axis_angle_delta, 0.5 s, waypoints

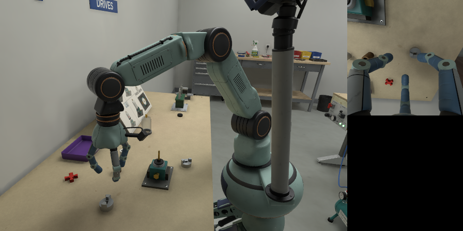R 408 348 108, 0 0 -100, 41 91 0, 58, tips 0 -37 147, 32 18 147, -32 19 147. Base. Camera 176 834 497, 11 -92 -38, -99 -14 4

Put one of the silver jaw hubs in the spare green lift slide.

position: 0.8 3.3 -3.8; rotation: 0.62 0.05 -0.78 0.7; gripper: 5.9; thumb: 0.0 -0.1 0.0; index: 0.1 0.0 0.0; middle: -0.1 0.1 0.0
base: 0.0 0.0 0.0
